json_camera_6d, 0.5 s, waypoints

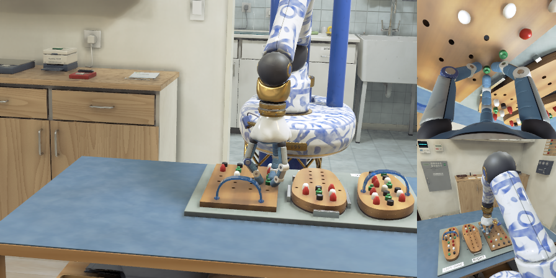R 137 91 1462, -3 97 23, 100 1 8, 21, tips 0 -19 146, 16 9 146, -16 9 146. Base. Camera 1269, 3 -97 -24
{"arm": {"position": [0.137, 0.091, 1.462], "rotation": [-0.072, -0.233, 0.970, 0.997, 0.012, 0.077], "gripper": 0.021, "thumb": [0.000, -0.019, 0.146], "index": [0.016, 0.009, 0.146], "middle": [-0.016, 0.009, 0.146]}, "base": [0.000, 0.000, 0.000]}

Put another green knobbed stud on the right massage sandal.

{"arm": {"position": [0.138, 0.087, 1.461], "rotation": [-0.073, -0.231, 0.970, 0.997, 0.012, 0.077], "gripper": 0.000, "thumb": [0.000, -0.013, 0.144], "index": [0.008, 0.005, 0.143], "middle": [-0.008, 0.005, 0.143]}, "base": [0.000, 0.000, 0.000]}
